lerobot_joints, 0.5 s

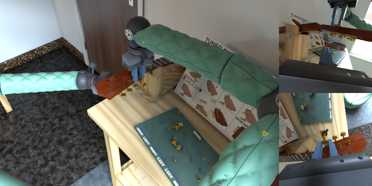R joints 115 22 -102 97 -67 85 9, 737 56 1045, -1 0 -100, -89 45 1, 21. L joints 78 58 -93 104 17 46 -117, 761 154 935, 6 -98 19, -100 -6 0, 0. Torso joints 517. Base. Camera 73 -295 1719, 62 33 -71, 46 -89 -1
{"right_j1.pos": 115.4, "right_j2.pos": 21.7, "right_j3.pos": -102.1, "right_j4.pos": 96.8, "right_j5.pos": -66.9, "right_j6.pos": 85.2, "right_j7.pos": 8.5, "right_grip.pos": 19, "left_j1.pos": 78.0, "left_j2.pos": 58.4, "left_j3.pos": -92.5, "left_j4.pos": 103.6, "left_j5.pos": 17.5, "left_j6.pos": 45.8, "left_j7.pos": -117.0, "left_grip.pos": 0, "t1.pos": 517.2, "forward.pos": 0.0, "left.pos": 0.0, "turn_left.pos": 0.0}

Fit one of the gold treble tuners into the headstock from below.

{"right_j1.pos": 112.8, "right_j2.pos": 7.6, "right_j3.pos": -102.3, "right_j4.pos": 80.2, "right_j5.pos": -66.2, "right_j6.pos": 85.1, "right_j7.pos": 11.5, "right_grip.pos": 0, "left_j1.pos": 78.0, "left_j2.pos": 58.4, "left_j3.pos": -92.5, "left_j4.pos": 103.6, "left_j5.pos": 17.5, "left_j6.pos": 45.7, "left_j7.pos": -117.0, "left_grip.pos": 0, "t1.pos": 517.8, "forward.pos": 0.0, "left.pos": 0.0, "turn_left.pos": 0.0}
